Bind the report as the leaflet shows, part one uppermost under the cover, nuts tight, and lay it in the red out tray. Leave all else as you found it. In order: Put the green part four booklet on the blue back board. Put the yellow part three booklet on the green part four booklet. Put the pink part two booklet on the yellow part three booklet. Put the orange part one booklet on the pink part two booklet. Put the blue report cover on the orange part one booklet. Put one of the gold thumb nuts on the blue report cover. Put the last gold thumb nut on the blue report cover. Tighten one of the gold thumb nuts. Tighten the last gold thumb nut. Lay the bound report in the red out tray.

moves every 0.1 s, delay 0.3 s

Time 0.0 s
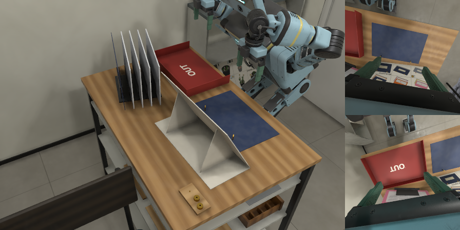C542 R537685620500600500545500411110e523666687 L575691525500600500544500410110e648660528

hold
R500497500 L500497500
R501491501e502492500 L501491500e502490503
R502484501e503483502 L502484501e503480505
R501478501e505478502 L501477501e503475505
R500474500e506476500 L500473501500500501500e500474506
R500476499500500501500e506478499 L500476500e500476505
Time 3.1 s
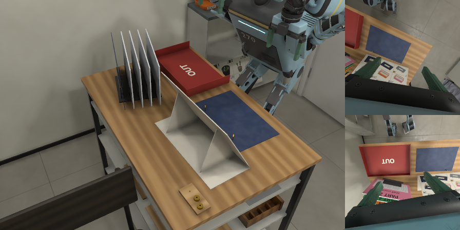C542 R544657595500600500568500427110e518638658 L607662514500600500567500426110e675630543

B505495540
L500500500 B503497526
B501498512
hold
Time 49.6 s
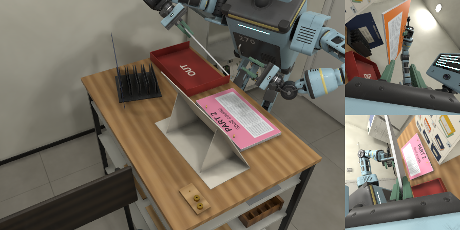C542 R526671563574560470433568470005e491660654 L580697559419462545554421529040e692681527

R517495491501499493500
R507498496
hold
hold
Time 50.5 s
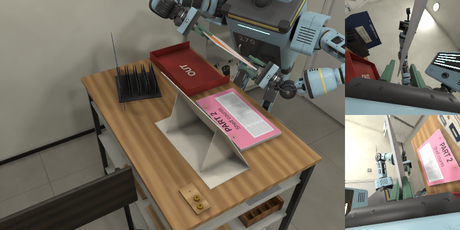C542 R540668556583548473445578471005e494662646 L580696559419462545554421529040e691681526

L480490512e477494496
L487494508
L494496504
L498499501
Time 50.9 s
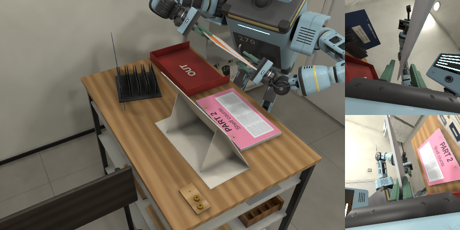C542 R540668556584548473446579471005e494662646 L572692564420462546554421529040e683679524

hold
L500500500500500500460
hold
hold
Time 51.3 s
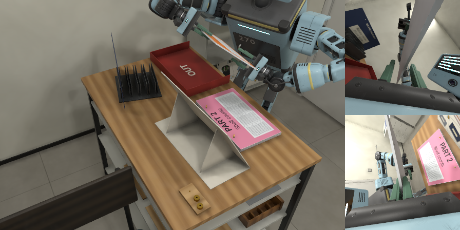C542 R540668556584548473446579471005e494662646 L569691565419462545554421529040e681678524

hold
hold
hold
R501499501501500499531
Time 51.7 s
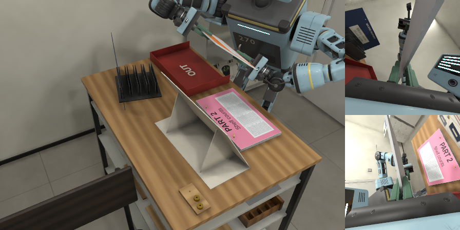C542 R540668556583548473445579471005e494662646 L569691565420462545554421529009e681678524

hold
hold
hold
hold
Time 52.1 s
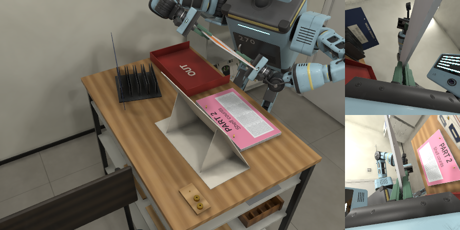C542 R540668556584548473445578470016e494662646 L569691565420461546554421529005e681678524

hold
R499500500
R493496502 L502500499
R486492505 L504501498
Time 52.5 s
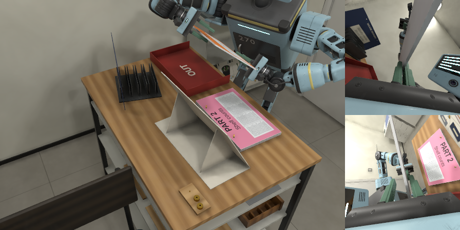C542 R540668556584548474446579471036e494662646 L569691565419463545553420529005e681678524

R477488507500500501500 L506503496
R475490505500500503500 L509507494501499499500
R484503497500500508500 L512517488504497495500
R497519488499500513500 L515526483507496492500
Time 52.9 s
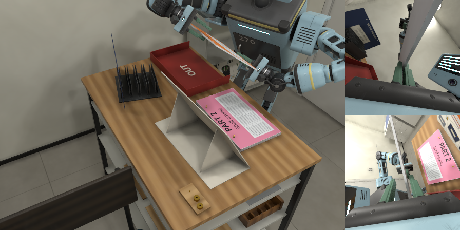C542 R536665558584548474446579471036e494662646 L570692565419463545553421529005e682678524

R506529481499501516500 L516533480509494489500
R510534479499501518500e510492488 L516535480509494488500
R510535479499501519500e511492487 L517535480509494488500
R511535479499501519500e512493486 L517535481509494487500
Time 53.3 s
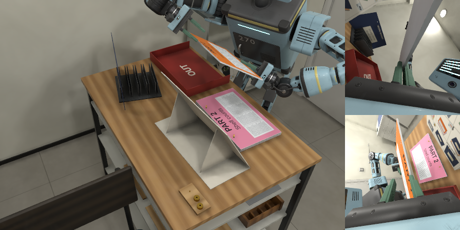C542 R530669555576559473435570470036e496660644 L576701559413468539543413525005e688680526

R513536481499500518500e512494487 L519532484509494487500
R516537484498500518540e511494488 L521529488509494488500
R519539486498500519540e513492489 L523527491509494488500
R521540487498499519540e516491487 L524525493509494488500
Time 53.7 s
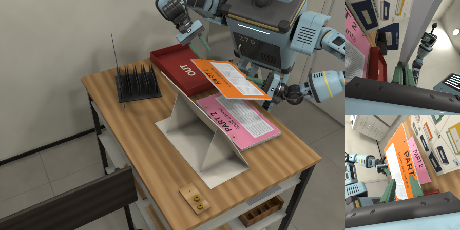C542 R536687545554579471417546470036e502657637 L584719549404485525519403514005e700683530

R522540487498499518540 L525525494508494488500
R520537488498500517537 L524524493508494488500
R516529491498500514500 L519519495506495491500
R511520494499500510500 L513512497504497494500
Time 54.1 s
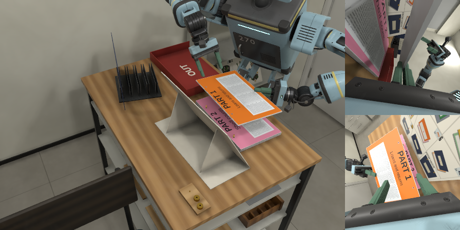C542 R545705539530590469408520467087e509654631 L595731546401503515497400500005e712685536

R505510497499500505500 L506506499
L501501499500499500500
R499500500500500500500 L500499500
hold
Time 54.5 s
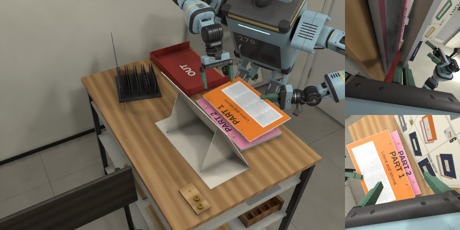C542 R550714536516593468406504467110e515652626 L600737544402514511485401493005e718687541

R499500501500500500460 L500499500500501502500
R492498504499500500460 L499499498500501503500
R481496508498500501460 L497500497500501503500
R468494513496501501460 L490501494500501503500
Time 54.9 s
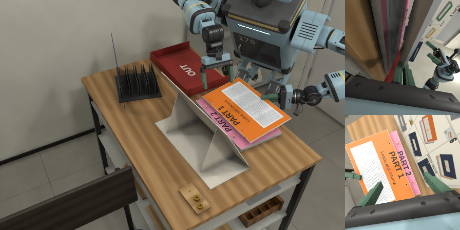C542 R550714536516593467406504467102e515652626 L600737544402514511485401492005e718687541

R458493517494501502460 L484500492500501503500
R452491519494501502469e475496535 L483500493
R453491519494502502500e477499535 L486499495
R455491519494502502500e474510534 L493499497
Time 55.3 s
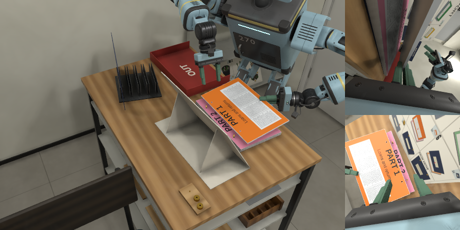C542 R540712540514592463405501468051e510651631 L598738542401511512488401492005e715686538

R454491519494501502500
R452491519494501502500 L500500500
R453491519495501502500 L500502500
R453491519495502501500 L500505500500500500500
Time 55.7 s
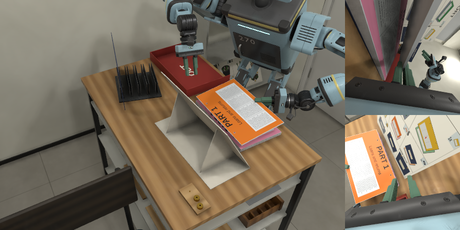C542 R519708548510588454405495470027e498652647 L593738540401510513488401492005e708685533

R453492519496502501500 L500506500
R453492519e492508522 L500505500
R454491518500501499500e495505516 L500504500
R454490518501501498500 L500501500500501500500
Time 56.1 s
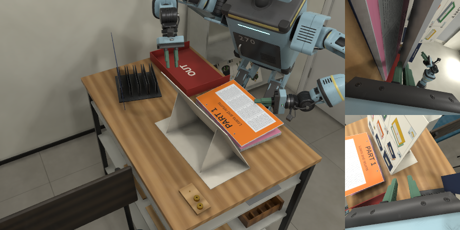C542 R495704558507584446404490473027e489659665 L593740540401511512488401492005e707685533

R453491518502501497500
R453492518502502498500
R454492518501502498500 L500499501500500501500
R454491518501501498500
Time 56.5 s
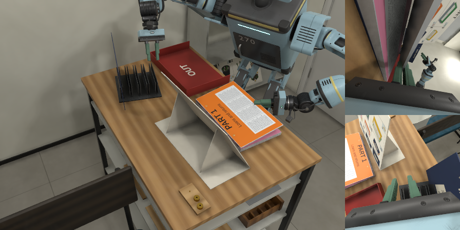C542 R474700566509584447404493474027e487662670 L592741540401512513487401491005e706685532

R454492518502501498500
R455494517502501498500
R457497516501502499500 L501499500
R465500513501502499500
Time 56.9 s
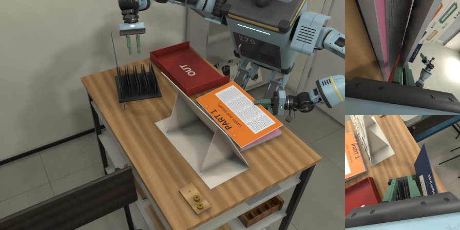C542 R454696574510585449403497476027e486664668 L592741540401512512487401491005e706685532

R474502510
R486501505
R495500502
hold
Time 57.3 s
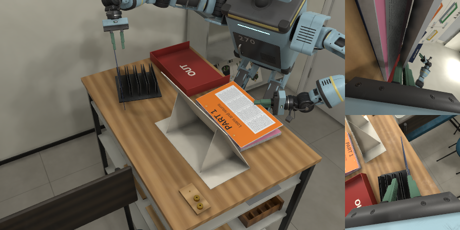C542 R438696580512586450403500478027e488666658 L592741540401512512487401491005e706685532

hold
R499502500 L500499500500501501540
R498506500 L500499500500501501540
R497513499 L501500501500500501540
